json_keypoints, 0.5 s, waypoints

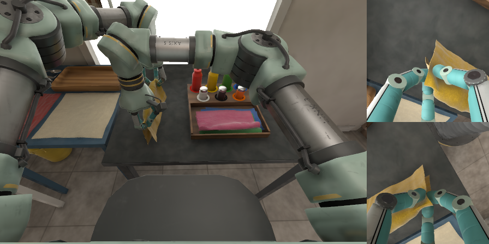R 410 127 128, -8 -1 -100, -44 90 3, 2, tips 0 -11 145, 3 2 144, -11 6 144. L 640 117 128, 7 -1 -100, -55 -84 -3, 3, tips 0 17 145, 1 1 143, -9 -5 144. Base. Head 0 50. Camera 104 1 511, 64 0 -77, 0 -100 0
{"right": {"points": [419.5, 128.3, 247.7, 414.9, 117.4, 127.8, 405.1, 137.3, 128.4], "thumb": [0.0, -11.3, 145.3], "index": [3.1, 2.1, 143.6], "middle": [-10.7, 6.0, 144.3]}, "left": {"points": [631.6, 118.3, 248.1, 633.2, 107.8, 128.0, 645.9, 127.1, 128.7], "thumb": [0.0, 16.7, 144.9], "index": [1.3, 1.0, 143.4], "middle": [-9.1, -4.6, 144.2]}, "base": [0.0, 0.0, 0.000], "head": [-0.001, 0.873]}

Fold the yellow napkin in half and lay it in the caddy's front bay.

{"right": {"points": [419.0, 75.2, 277.5, 416.3, 59.6, 158.1, 403.5, 75.0, 158.1], "thumb": [0.0, -6.0, 142.9], "index": [-4.0, -1.8, 139.5], "middle": [-4.1, 3.0, 141.1]}, "left": {"points": [627.3, 114.8, 282.0, 632.1, 102.0, 162.4, 639.0, 120.8, 162.3], "thumb": [0.0, 11.9, 142.7], "index": [-5.7, 3.0, 139.3], "middle": [-3.2, -1.7, 140.6]}, "base": [-0.1, -0.1, 0.000]}
